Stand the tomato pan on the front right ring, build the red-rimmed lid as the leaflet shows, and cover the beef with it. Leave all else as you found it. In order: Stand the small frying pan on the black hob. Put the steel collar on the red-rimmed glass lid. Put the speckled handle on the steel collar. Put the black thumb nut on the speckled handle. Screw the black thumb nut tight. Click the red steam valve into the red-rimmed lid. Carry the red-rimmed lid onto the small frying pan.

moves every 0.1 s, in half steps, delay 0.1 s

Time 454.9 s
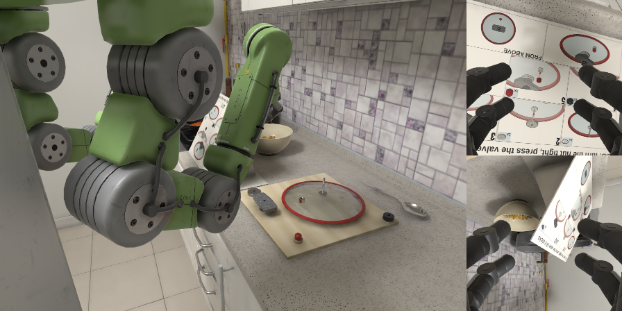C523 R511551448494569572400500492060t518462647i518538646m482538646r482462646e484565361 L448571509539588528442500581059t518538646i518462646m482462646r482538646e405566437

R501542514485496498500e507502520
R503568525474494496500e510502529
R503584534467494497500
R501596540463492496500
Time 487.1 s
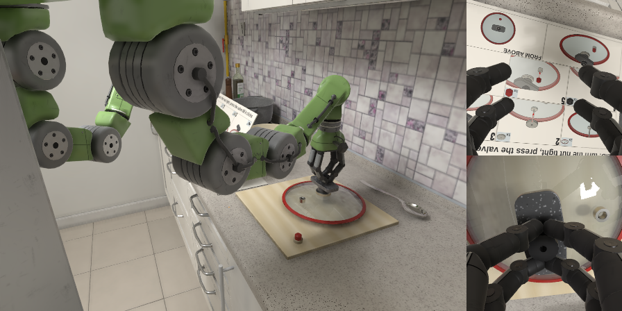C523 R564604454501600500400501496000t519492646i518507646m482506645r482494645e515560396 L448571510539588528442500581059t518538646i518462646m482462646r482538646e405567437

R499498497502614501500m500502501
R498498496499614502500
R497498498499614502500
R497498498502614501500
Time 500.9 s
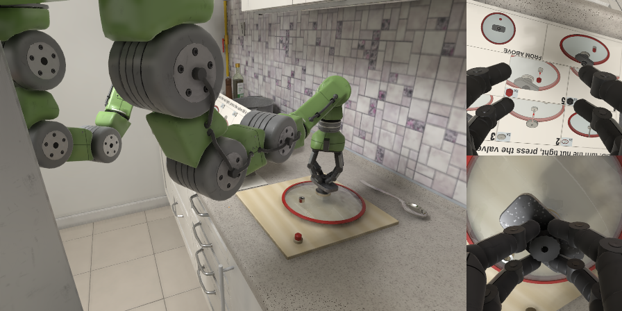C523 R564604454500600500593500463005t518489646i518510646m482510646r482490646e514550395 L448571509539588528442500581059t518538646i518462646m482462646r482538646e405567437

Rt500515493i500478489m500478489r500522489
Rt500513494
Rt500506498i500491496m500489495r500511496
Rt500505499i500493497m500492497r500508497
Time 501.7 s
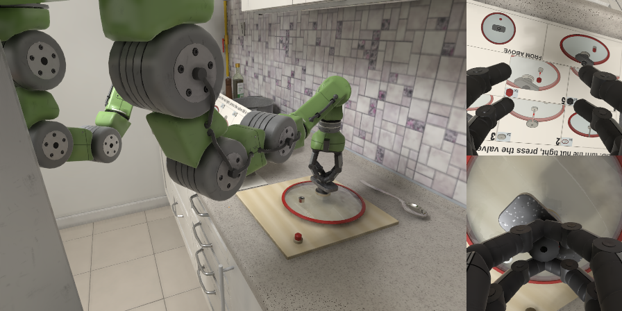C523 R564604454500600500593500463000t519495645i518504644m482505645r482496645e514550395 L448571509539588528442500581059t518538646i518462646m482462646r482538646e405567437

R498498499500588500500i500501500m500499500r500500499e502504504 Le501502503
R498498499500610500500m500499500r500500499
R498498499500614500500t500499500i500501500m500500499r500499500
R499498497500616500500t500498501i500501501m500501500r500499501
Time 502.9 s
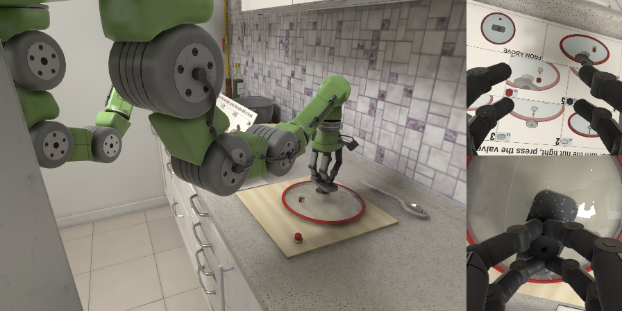C523 R564604454500600500412500453000t519492646i518506646m482506646r482494645e515559396 L448571509539588528442500581059t518538646i518462646m482462646r482538646e405567437

R499500497500614500500t499499500
R499498497502614501500
R499498497502614501500
R499498497500614500500
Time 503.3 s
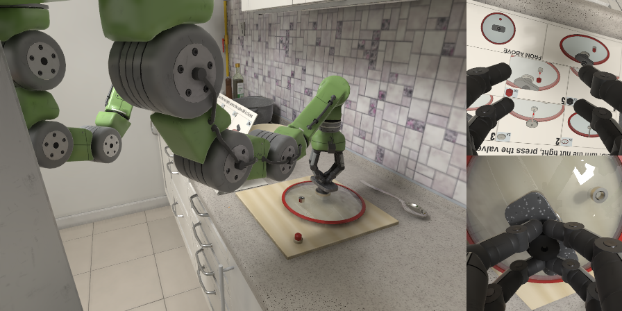C523 R564604454500600501406500533000t519491646i518506646m482506646r482494645e515561396 L448571509539588528442500581059t518538646i518462646m482462646r482538646e405567437

R499498497500616500500
R498498499500616500500
R498498499502614501500
R498500499502614501500
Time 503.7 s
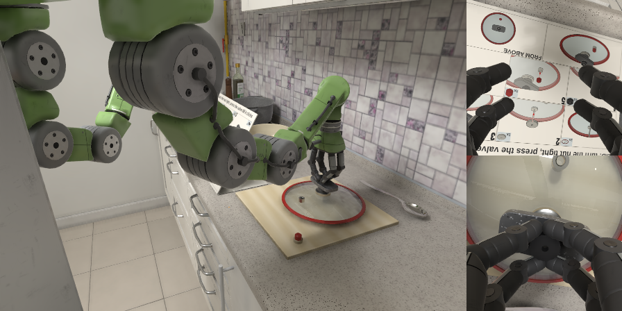C523 R564604454501600500461500592000t519491646i518506646m482507646r482494646e516564397 L448571509539588528442500581059t518538646i518462646m482462646r482538646e405567437

R499498497500614500500
R499498497499616502500
R498498499502616501500
R499498497502614501500
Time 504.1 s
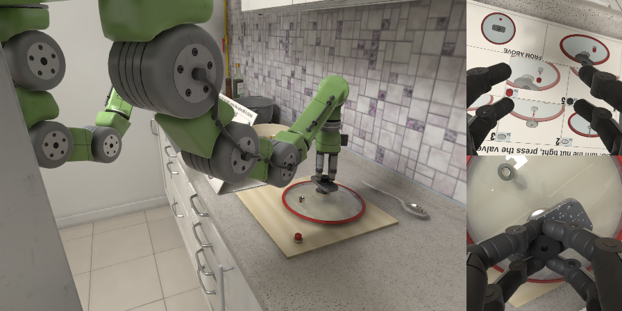C523 R564604454500600500542500591000t519491646i518506646m482508646r482493646e516565397 L448571509539588528442500581059t518538646i518462646m482462646r482538646e405567437

R499498497500614500500
R499498497500616500500
R499498497500608500500
R498498496500568500500
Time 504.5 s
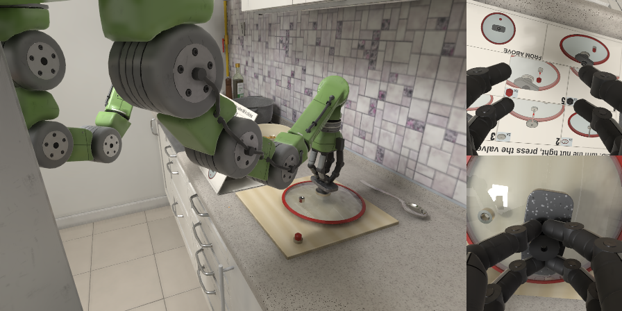C523 R564604454500600500595500531000t519491646i518506646m482508646r482493646e516566398 L448571509539588528442500581059t518538646i518462646m482462646r482538646e405567437

R498498496500526500500
hold
R499498497
hold
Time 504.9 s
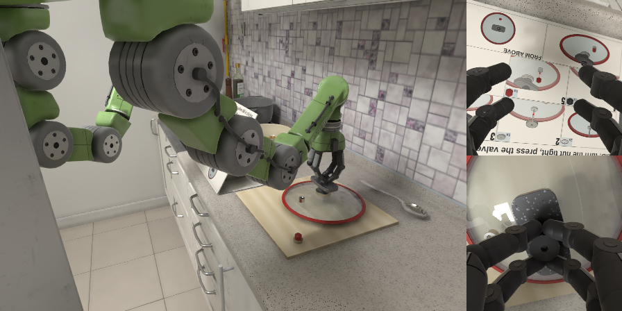C523 R564604454500600500599500511000t519491646i518506646m482508646r482493646e516566398 L448571509539588528442500581059t518538646i518462646m482462646r482538646e405567437

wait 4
R500498496
hold
hold
hold
R499498497500488500500t500499500i500503500m500502500r500497500 L520504479501502498500t500494500i500505500m500505500r500494500
R499498497500468500500t500492501i500510501m500509501r500491501 L541510459501504498500t500490500r500490500
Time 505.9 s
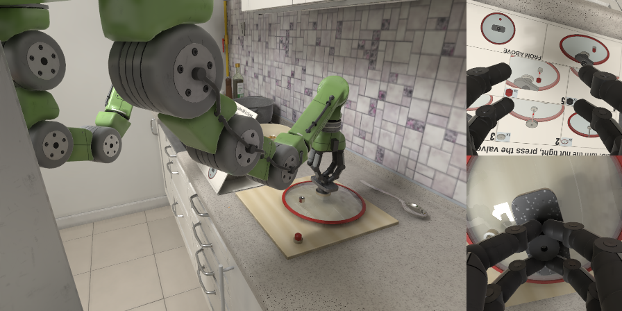C523 R564604454500600500599500514000t519491646i518507646m482507646r482493646e516566398 L449571508539588528442500581058t518537646i518463646m482463646r482537646e405568437

R499498497500436500500t500485501i500517501m500516501r500484501 L563516438501506498500t500495500m500505500r500495500
R499498497500406500500t500485500i500518501m500518501r500483501 L577520425502508497500t500495500i500505500m500505500r500495500
R498498496500392500500m500512500 L587524417503510495500i500505500m500505500r500497500
R498498496500388500500 L591524415503510495500
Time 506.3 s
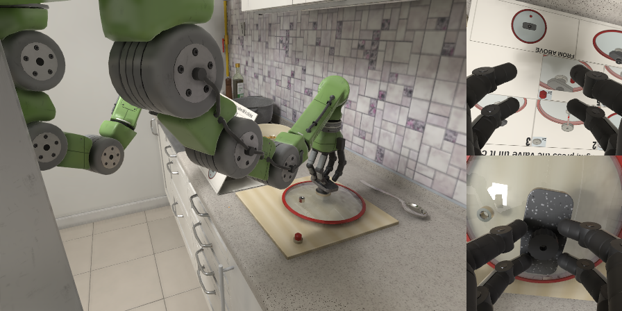C523 R564604454500600500574500568033t519475647i518524647m482524647r482476647e516566397 L465576494543586527446500584043t518529647i518469646m482469646r482530646e408574428

R498498499500388500500 L591524415503508495500t500491498i500512497m500512497r500488497
R497500498500388500500 L591524415503508495500t500499500i500501500m500501500r500499500
R498498499500388500500 L589524414500510496500t500502501i500499501
R498498499500388500500 L588524415500510496500t500504501
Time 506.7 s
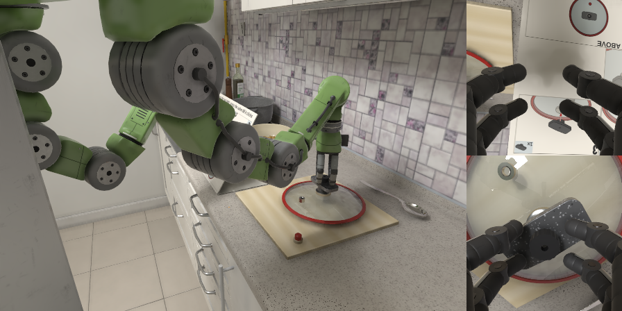C523 R564604454500600500502500600037t519474646i518526647m482527647r482474647e516564397 L485581476546585526451500587036t518526646i518474646m482474646r482526646e412579421

R498498499500388500500 L591526419501510494500
R497498498500388500500 L592530425502510492500
R498498496500388500500 L593536434504508489500
R497496498500388500500 L594542444505508487500
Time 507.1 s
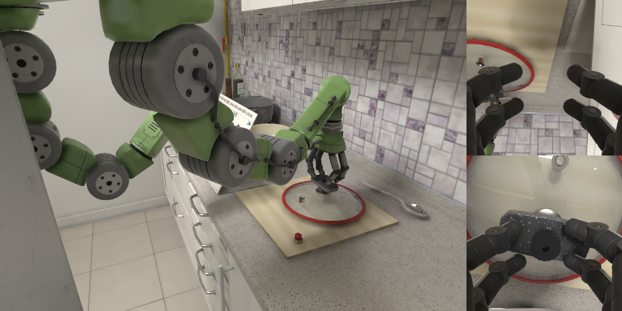C523 R564604454500600500429500570037t519474646i518526647m482527647r482474647e516562397 L504588461552582525457500590039t518528647i518472647m482472646r482528646e417582416

R497498498501388498500 L595548454507506485500
R497498501501388498500 L593550465505506484500
R498498499500388500500 L592554471506506483500
R498496499500388500500 L590552475506504483500
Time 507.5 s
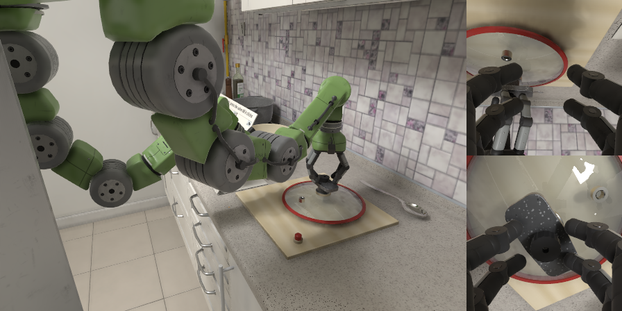C523 R564604454500600500400500497037t519474646i518526647m482527647r482474647e515560396 L525598452560575526461500592039t518528647i518472647m482472646r482528646e421584413

R497498498501388498500 L581552474507504485500
R497500498501388498500 L568546473504504489500
R497498498500388500500 L550538474
R496496500498388499500 L534526478
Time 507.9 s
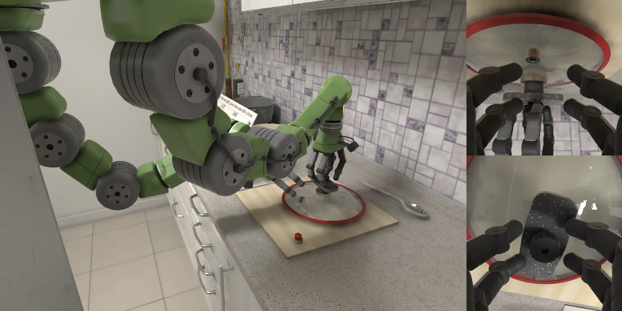C523 R564604453500600501434500425037t519474646i518526647m482527647r482474647e515557396 L540608446566570527463500593039t518528647i518472647m482472646r482528646e426585412

R491496499501388498500 L516514489
R487498499501388498500
R486498496500388500500
R488496493500388500500e492478493 Le502502501
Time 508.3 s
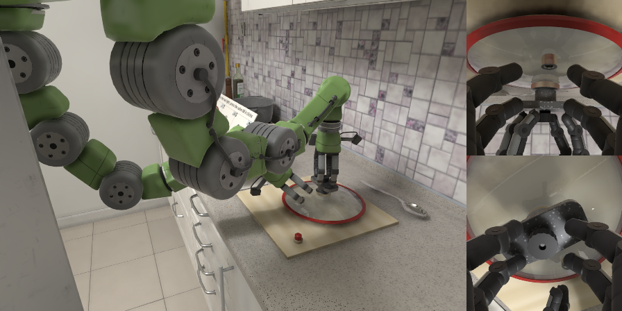C523 R563604453500600500508500400037t519474646i518526647m482527647r482474647e513555395 L543610445566570527463500593039t518528647i518472647m482472646r482528646e427584411

R491496488501388498500
R493498484501386498500
R499498483500386500500
R503498483500396500500
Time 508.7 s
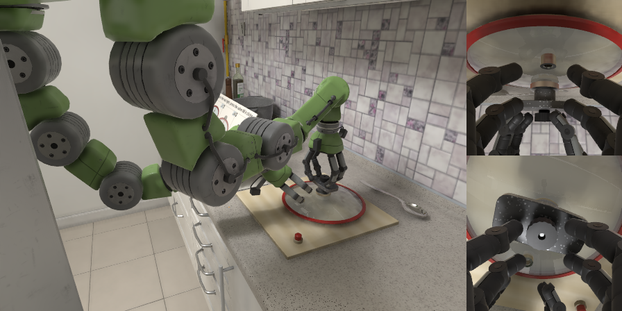C523 R562604451500600501578501438037t519474646i518526647m482527647r482474647e512551392 L543610445566570527463500593039t518528647i518472647m482472646r482528646e428585412

R502496489498434499500
R499498495498474499500
hold
hold
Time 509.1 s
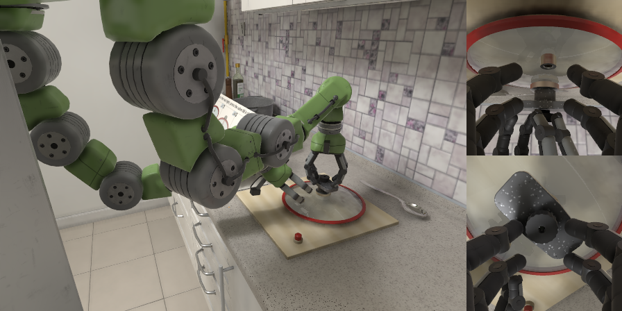C523 R562604449500600500593500464037t519474646i518526647m482527647r482474647e512550391 L543610445566570527463500593039t518528647i518472647m482472646r482528646e428585412

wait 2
R496498500
L496498502
hold
R496496500 L496498500
hold
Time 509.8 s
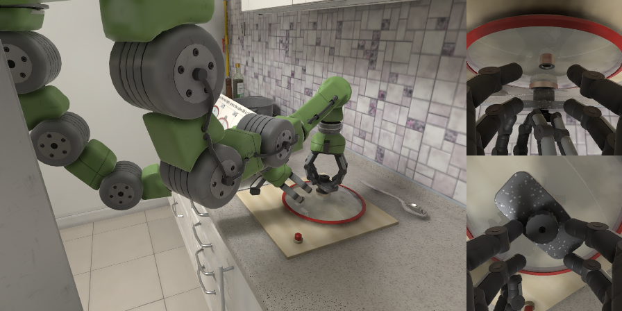C523 R562604449500600500593500463037t519474646i518526647m482527647r482474647e512550391 L542610445566570527463500593039t518528647i518472647m482472646r482528646e427585412

hold
R497498501t500504500i500495500m500495500r500505500
hold
Rt500504500i500495500m500495500r500505500
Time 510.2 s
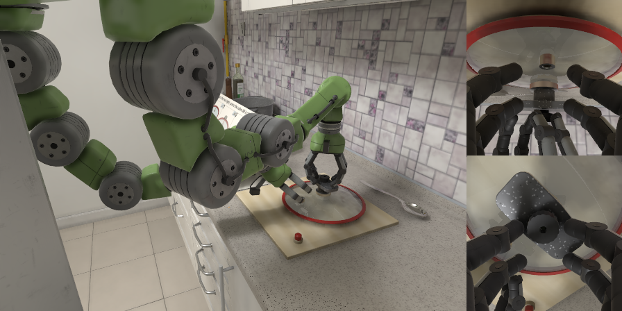C523 R562603450500600500593500463031t519477646i518523647m482523647r482477647e512550391 L542610445566570527463500593039t518528647i518472647m482472646r482528646e427585412

R496500500t500504500i500495500m500495500r500505500
Rt500504500i500495500m500495500r500505500
Rt500502500i500498500m500495500r500505500
Rt500499500i500500499m500494500r500505500
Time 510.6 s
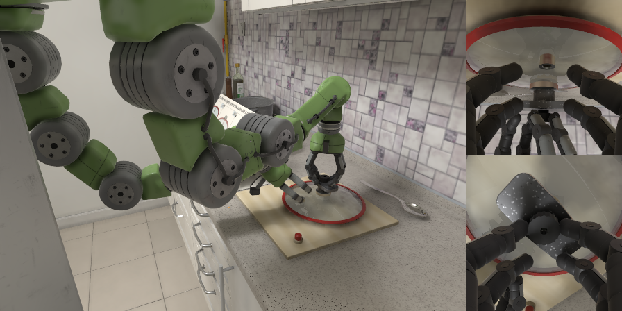C523 R562604450500600500593500463025t519480647i518521647m482519647r482482647e512550391 L542610445566570527463500593039t518528647i518472647m482472646r482528646e427585412

R497498498500502500500m500495500r500505500
Rm500494500r500506500
Rm500494500r500506500
Ri500501500m500494500r500506500
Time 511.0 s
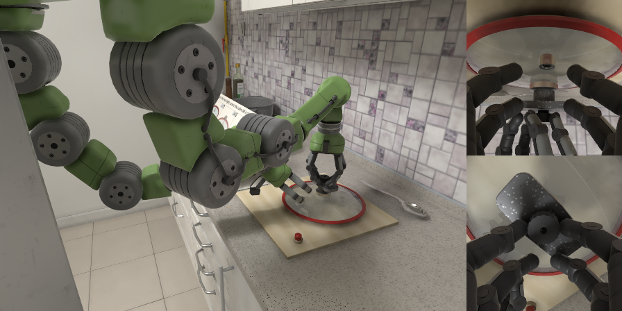C523 R562604450500600500593500463027t519478647i518521646m482511647r482489647e512550391 L542610445566570527463500593039t518528647i518472647m482472646r482528646e427585412

Rm500494500r500506500 L497502501
Rm500494500r500506500 L496514500
R496498500500504500500t500518494i500475491m500477487r500523487 L496526500
R495498501500522500500t500534482i500454473m500458466r500542466 L497530498
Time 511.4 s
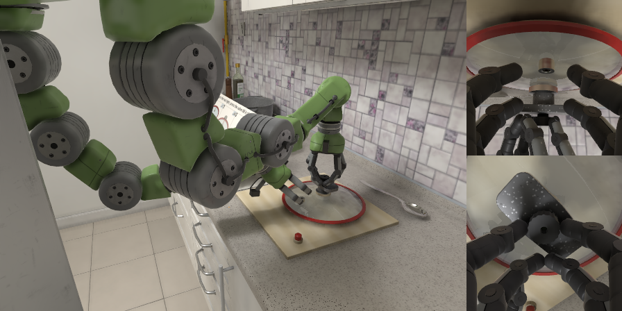C523 R562604450500600500592500462024t519480646i518520646m482506647r482494647e512550391 L542613445566570527463500593039t518528647i518472647m482472646r482528646e427585411

R491498504500544500500t500508497i500489496m500486493r500514493 L495524497499498497500
R487498506501570498500t500524488i500467482m500465476r500535476 L492516498
R486496508501592498500t500536478i500452465m500452456r500548456 L492512498
R486496512500602500500t500532481i500455471m500455462r500545462
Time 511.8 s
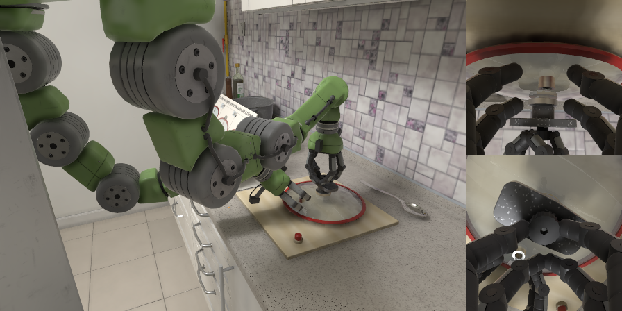C523 R560604451500600500565500424021t519482646i518519645m482504646r482495646e511553392 L542616445567569527462501592039t518528647i518472646m482472646r482528646e425586411

R491496515502606501500t500535478i500452466m500453456r500547456
R493496515502606501500t500538474i500448459m500450449r500550449
R495496516500606500500t500539473i500447456m500449446r500551446
R500496516500606500500
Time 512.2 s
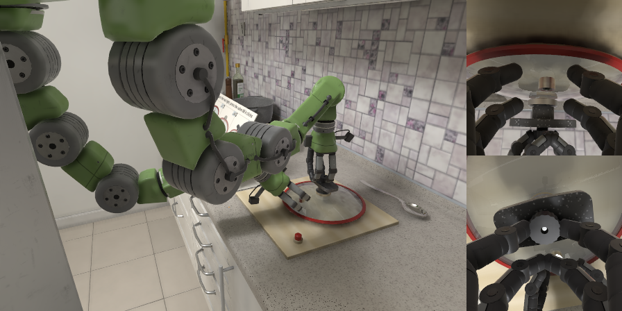C523 R559604454500600500495500400020t519483645i518519645m482504646r482496646e512555395 L542616445567569527462501592039t518528646i518472646m482472646r482528646e425586411

R502496515500606500500 Lt500501500
R503496514500606500500
R506494513500606500500
R508496510501606498500 Lt501501500
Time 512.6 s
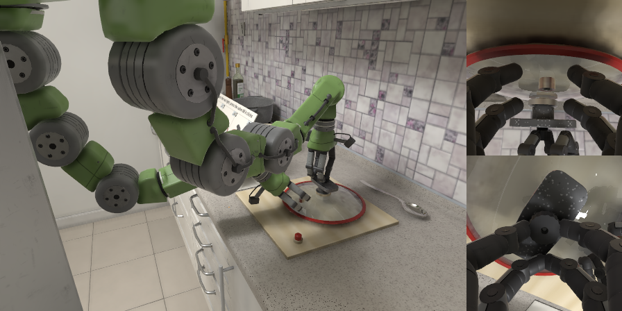C523 R561604457500600500427500431020t518483645i518519645m482504646r482496646e514557398 L542616445567569527462501592039t518528646i518473646m482472646r482528646e425586411

R509496508501606498500 Li500499501
R511494504500606500500
R511494502500606500500 Lt500500501
R513496498500606500500 Li500498501
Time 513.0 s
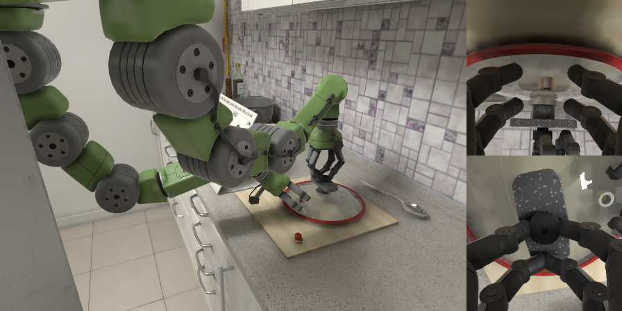C523 R564604458500600500400500501020t518483645i518519645m482504646r482496646e516558399 L542616445567569527462501593039t519528646i518472646m482472646r482528646e425586411

R512496496500606500500
R511496493500606500500
R508494491500606500500
R507494488500606500500
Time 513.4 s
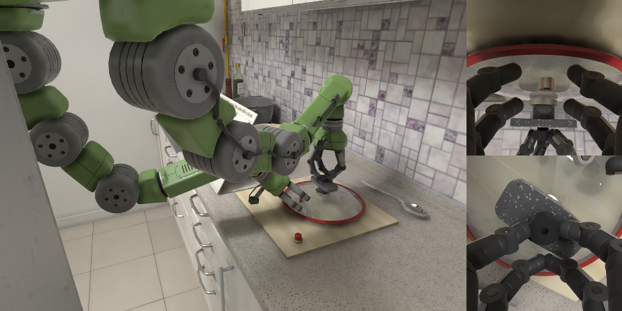C523 R567604457500600500422500562020t518483645i518519645m482504646r482496646e518559400 L542616445567569527462500592040t518528647i518472647m482472646r482528646e425586411

R505496487500604500500
R504496486500602500500 Lt501501500
R499494486500598500500
R497494486500592500500 Li500499501
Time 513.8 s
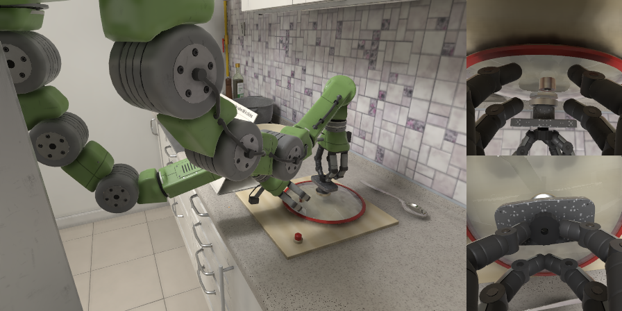C523 R568604454501600500491500600020t517483645i518519645m482504646r482496646e518562398 L542616445567569527462500593040t519529647i518472646m482472646r482528646e425586411

R496496488502584501500
R496496488501578503500
R495496490499570502500 Lt500499500
R493494491500564500500
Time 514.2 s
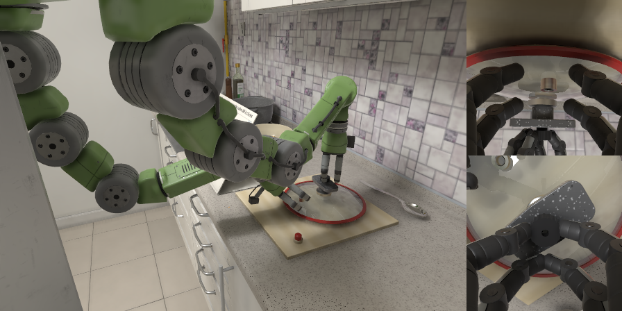C523 R568604452500600501540500592020t516483645i518519645m482504646r482496646e518564397 L542616445567569527462501593039t519529647i518474646m482472646r482528646e425586411

R491496495500558500500 Lt500499500i500495501
R490496497500550500500
R493494496500540500500t501536476i499448456 Li500494502
R497496493500524500500t500527483i500458468m500450453r500549453
